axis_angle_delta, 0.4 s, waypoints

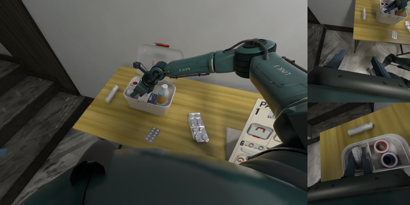R 574 -83 845, 34 52 -79, 78 -62 -8, 20. L 377 350 988, 45 -46 -77, -71 -71 1, 80. Base. Head -19 51. Camera 101 -25 1348, 59 -21 -78, -33 -94 0

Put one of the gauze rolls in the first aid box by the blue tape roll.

right position: 0.0 0.0 -0.4; rotation: -0.25 -0.02 -0.97 0.7; gripper: 1.9
left position: 0.0 0.0 0.0
base: 0.0 0.0 0.0
